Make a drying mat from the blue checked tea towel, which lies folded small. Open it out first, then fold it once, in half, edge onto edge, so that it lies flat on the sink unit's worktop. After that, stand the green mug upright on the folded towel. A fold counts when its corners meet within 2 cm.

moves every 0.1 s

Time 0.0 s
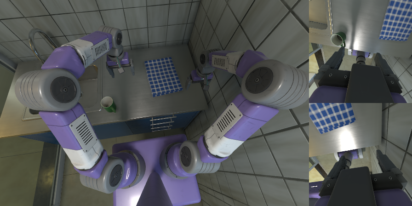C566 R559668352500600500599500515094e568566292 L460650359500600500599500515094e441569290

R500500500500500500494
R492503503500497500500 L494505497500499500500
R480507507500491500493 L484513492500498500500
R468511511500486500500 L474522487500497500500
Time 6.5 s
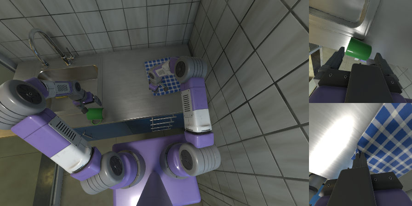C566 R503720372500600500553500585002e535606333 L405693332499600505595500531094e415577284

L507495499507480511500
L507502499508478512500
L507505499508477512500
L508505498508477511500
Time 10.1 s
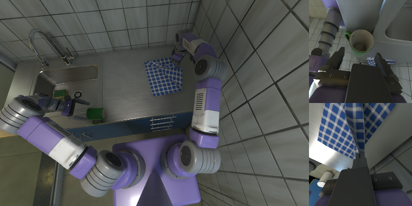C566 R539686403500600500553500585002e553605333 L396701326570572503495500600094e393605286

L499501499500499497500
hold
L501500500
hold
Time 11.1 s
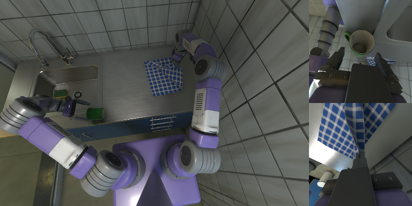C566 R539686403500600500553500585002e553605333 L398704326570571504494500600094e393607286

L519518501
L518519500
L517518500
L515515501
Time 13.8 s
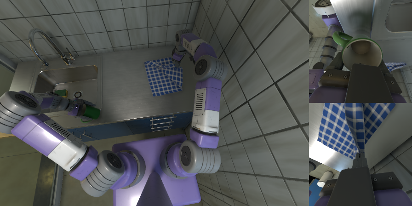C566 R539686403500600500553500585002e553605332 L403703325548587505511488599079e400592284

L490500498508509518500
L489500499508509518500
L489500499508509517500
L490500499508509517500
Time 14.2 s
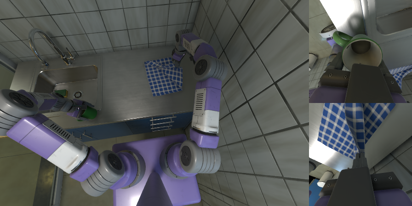C566 R539686403500600500553500585002e553605333 L399703324527596510527482595079e405584282

L490499499508509518500
L491499499508509518500
L491499500508509517500
L490498500508509517500
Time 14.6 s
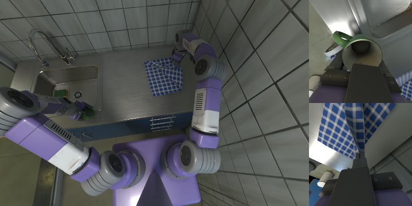C566 R539686403500600500553500585002e553605333 L394704324500598522547481586079e409579281

L490498500508509518500
L490498500508509518500
L490498500508509518500
L490497500508509518500
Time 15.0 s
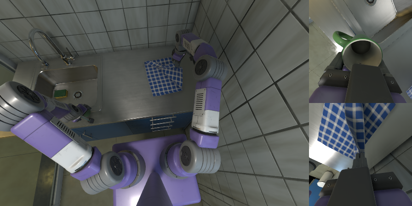C566 R539686403500600500553500585002e553605333 L390703324479591535563486576079e414578284

L491497499508508517500
L490497500509508517500
L490498500508509518500
L492500500507508517500
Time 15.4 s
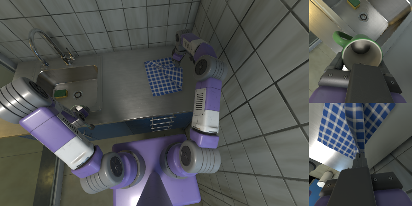C566 R539686403500600500553500585002e553605333 L386702324462578549575495566079e415582290

L495509500505505511500
L497517500503502505500
L499513500
hold
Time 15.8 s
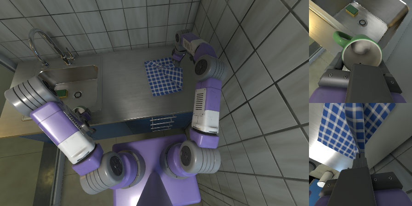C566 R539686403500600500553500585002e553605332 L384708324456571555579500562079e412591297

hold
hold
hold
L500498499497503499500
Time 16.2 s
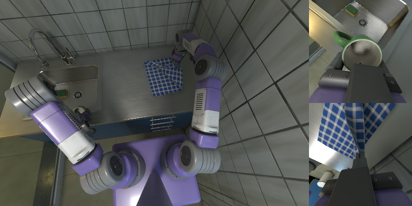C566 R539686403500600500553500585002e553605333 L384708324456571555578500562079e412591297

L501497498494506498500
L501497498491508496500
L502497498489509495500
L502497497488510495500
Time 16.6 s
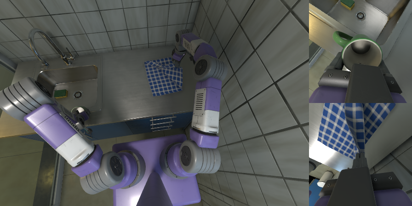C566 R539686403500600500553500585002e553605333 L385707323465579550584503554079e413585291

L502498496488510495500
L502499496488509494500
L502500496488509494500
L501501495488510495500
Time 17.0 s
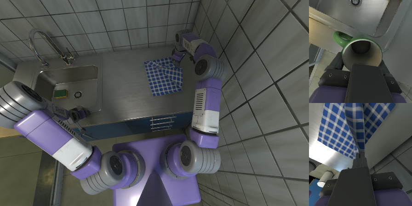C566 R539686403500600500553500585002e553605333 L386707321481591536592503538079e411581285

L501502495489510495500
L501503495489509495500
L501504496489509495500
L501503497491508496500
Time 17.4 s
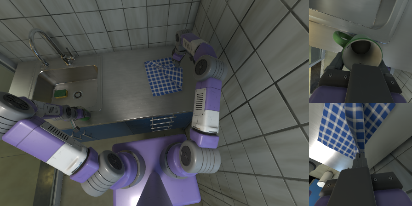C566 R539686403500600500553500585002e553605333 L386708319493597521597501524079e403583278

L500501497493506497500
hold
hold
hold
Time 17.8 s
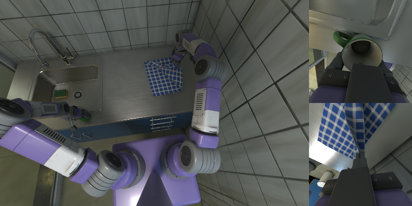C566 R539686403500600500553500585002e553605333 L386709318497599515598500518079e401585276

L501501500500500500500
L501503500
L500504500
L500504500
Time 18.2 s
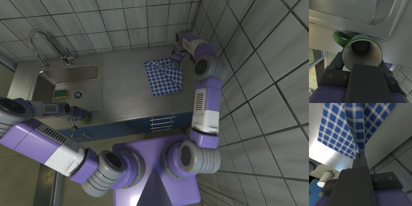C566 R539686403500600500553500585002e553605333 L386710318497599515598500518079e401586277

L500504500
L500504500
L500504500
L500499499
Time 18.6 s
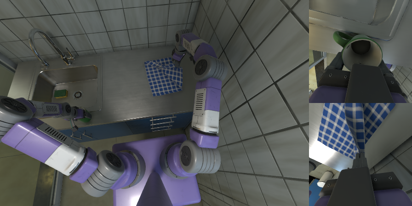C566 R538686403500600500553500585002e553605333 L386712319497599515598500518079e400587278

hold
hold
hold
hold
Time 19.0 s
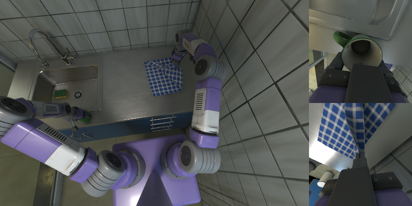C566 R539686403500600500553500585002e553605333 L386711318497599515598500518079e400587278

hold
L500500500500500500510
hold
L500500500500500500515
hold
